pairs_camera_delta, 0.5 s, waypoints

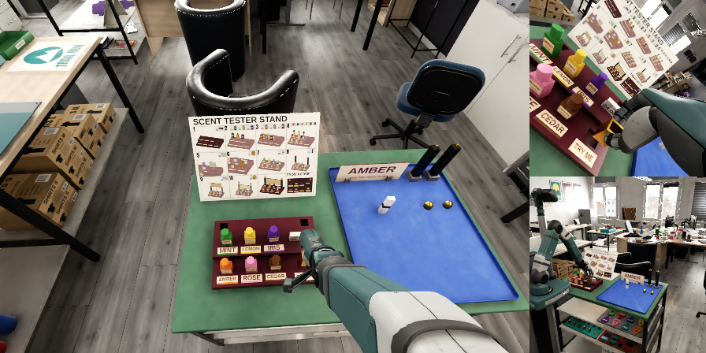R 115 214 676, 5 60 80, -7 -80 60, 21, tips 16 29 124, 21 64 125, 4 65 125. Base. Head 87 53. Camera 776, 0 -61 -80

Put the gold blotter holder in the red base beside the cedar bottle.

position x=-4 y=+18 z=+23 rotation rx=+0.2 ry=-0.2 rz=+0.1 grip=-15 thumb thumb_x=+3 thumb_y=+18 thumb_z=-6 index index_x=-1 index_y=-14 index_z=-4 middle middle_x=+0 middle_y=-5 middle_z=-2 | base forward=+0 left=+0 turn_left=+0.0
